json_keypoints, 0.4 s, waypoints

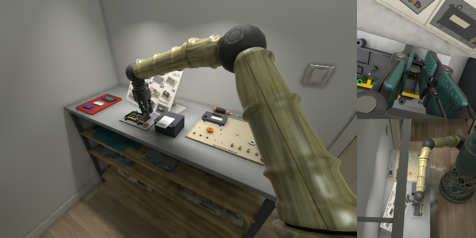R 892 34 59, 13 -12 -98, -63 -77 2, 19. Base. Camera 138 -16 490, 82 -15 -55, -17 -98 0
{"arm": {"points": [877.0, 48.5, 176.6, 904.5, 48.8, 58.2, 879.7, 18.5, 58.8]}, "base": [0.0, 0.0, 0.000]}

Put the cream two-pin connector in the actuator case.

{"arm": {"points": [876.1, 48.5, 172.6, 897.4, 41.3, 54.3, 884.8, 25.8, 54.7]}}
